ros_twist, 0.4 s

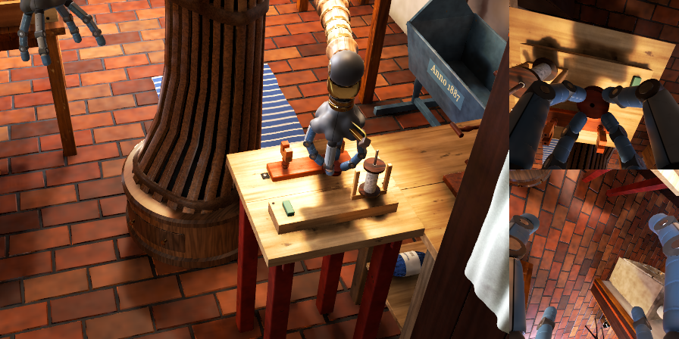R 570 44 329, 9 39 -92, 84 47 28, 195, tips 0 -110 179, 109 0 179, 0 109 179, -109 0 179. L 351 773 181, 0 1 -100, 94 34 0, 39, tips 0 30 177, 29 0 177, 0 -29 177, -29 0 177. Camera 1533 1362 1312, -61 -43 -67, -60 80 4

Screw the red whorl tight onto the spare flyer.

right_twist: {linear: {x: 0.001, y: 0.001, z: 0.000}, angular: {x: 0.00, y: 0.00, z: 0.00}}
right_gripper: {position: 0.195}
right_thumb: {thumb_x: 0.000, thumb_y: 0.000, thumb_z: 0.000}
right_index: {index_x: 0.000, index_y: 0.000, index_z: 0.000}
right_middle: {middle_x: 0.000, middle_y: 0.000, middle_z: 0.000}
right_ring: {ring_x: 0.000, ring_y: 0.000, ring_z: 0.000}
left_twist: {linear: {x: -0.130, y: 0.096, z: 0.126}, angular: {x: -0.01, y: 0.00, z: 0.37}}
left_gripper: {position: 0.025}
left_thumb: {thumb_x: 0.000, thumb_y: 0.000, thumb_z: 0.000}
left_index: {index_x: 0.000, index_y: 0.000, index_z: 0.000}
left_middle: {middle_x: 0.000, middle_y: 0.003, middle_z: 0.000}
left_ring: {ring_x: -0.003, ring_y: 0.001, ring_z: 0.000}
